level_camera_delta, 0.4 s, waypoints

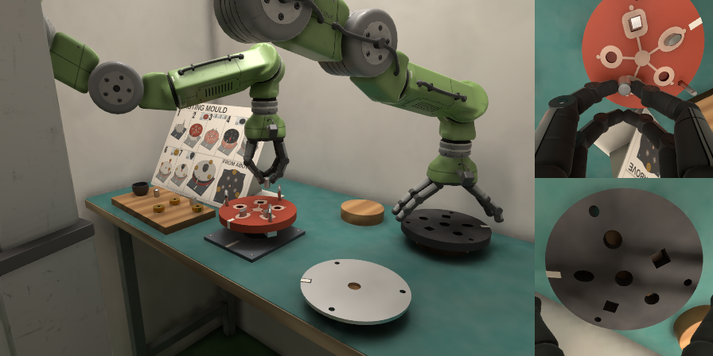R 383 350 768, 0 100 0, -100 0 7, 126, tips 19 -101 127, 18 102 129, -18 102 129, -18 -101 130. L -9 271 868, -1 100 0, -98 -1 -20, 11, tips 18 13 146, 18 -13 146, -18 -6 143, -18 6 143. Base. Camera 406, -1 30 95, 100 2 0

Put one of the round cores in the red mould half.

R500500500t500500500i500500500m500500500r500499499 L528537483500530499489t500489496i500517493m500508496r500492496 B500500500
